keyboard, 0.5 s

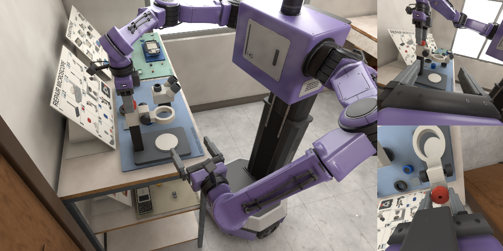R -196 523 638, 0 100 0, 20 0 -98, 43. L 5 540 463, -42 0 91, 91 0 42, 94. Base. Camera 1607, 0 70 72, 100 0 0

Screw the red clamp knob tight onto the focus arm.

R> e62 x9
